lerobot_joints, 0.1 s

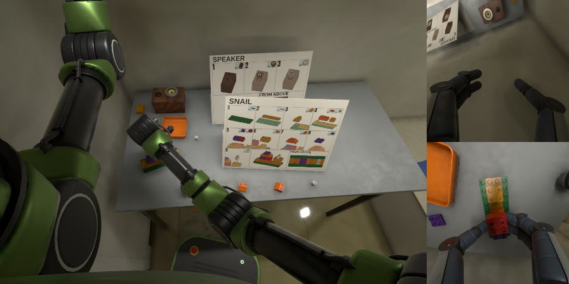R joints -59 34 70 -16 -69 -155, 436 311 837, -4 -3 -100, -83 -56 5, 25, tips 0 -22 144, 12 20 146, -12 21 146. L joints 20 76 75 -21 -109 -123, 736 459 1336, 45 -14 -88, 17 98 -7, 56, tips 0 37 146, 12 -36 147, -12 -36 147. Torso joints 570. Base. Head 12 59. Camera 101 17 1560, 50 10 -86, 21 -98 0
{"right_j1.pos": -58.6, "right_j2.pos": 33.9, "right_j3.pos": 69.6, "right_j4.pos": -15.5, "right_j5.pos": -69.5, "right_j6.pos": -154.5, "right_grip.pos": 20, "right_thumb_x.pos": 0.0, "right_thumb_y.pos": -21.6, "right_thumb_z.pos": 143.9, "right_index_x.pos": 11.5, "right_index_y.pos": 19.6, "right_index_z.pos": 146.2, "right_middle_x.pos": -11.5, "right_middle_y.pos": 21.3, "right_middle_z.pos": 146.0, "left_j1.pos": 20.1, "left_j2.pos": 76.2, "left_j3.pos": 74.7, "left_j4.pos": -20.7, "left_j5.pos": -109.1, "left_j6.pos": -123.0, "left_grip.pos": 44, "left_thumb_x.pos": 0.0, "left_thumb_y.pos": 37.0, "left_thumb_z.pos": 145.5, "left_index_x.pos": 11.5, "left_index_y.pos": -35.9, "left_index_z.pos": 146.9, "left_middle_x.pos": -11.5, "left_middle_y.pos": -35.7, "left_middle_z.pos": 146.8, "t1.pos": 570.0, "forward.pos": 0.0, "left.pos": 0.0, "turn_left.pos": 0.0, "pan.pos": 11.9, "tilt.pos": 59.0}

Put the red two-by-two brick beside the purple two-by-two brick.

{"right_j1.pos": -58.9, "right_j2.pos": 34.3, "right_j3.pos": 67.0, "right_j4.pos": -16.8, "right_j5.pos": -68.6, "right_j6.pos": -152.0, "right_grip.pos": 8, "right_thumb_x.pos": 0.0, "right_thumb_y.pos": 7.6, "right_thumb_z.pos": 130.8, "right_index_x.pos": 11.5, "right_index_y.pos": -8.2, "right_index_z.pos": 133.3, "right_middle_x.pos": -11.5, "right_middle_y.pos": -5.4, "right_middle_z.pos": 135.0, "left_j1.pos": 20.1, "left_j2.pos": 76.2, "left_j3.pos": 74.7, "left_j4.pos": -20.7, "left_j5.pos": -109.1, "left_j6.pos": -123.0, "left_grip.pos": 44, "left_thumb_x.pos": 0.0, "left_thumb_y.pos": 36.7, "left_thumb_z.pos": 146.1, "left_index_x.pos": 11.5, "left_index_y.pos": -36.4, "left_index_z.pos": 146.9, "left_middle_x.pos": -11.5, "left_middle_y.pos": -36.2, "left_middle_z.pos": 146.9, "t1.pos": 570.0, "forward.pos": -0.1, "left.pos": 0.1, "turn_left.pos": 0.0, "pan.pos": 11.8, "tilt.pos": 59.0}
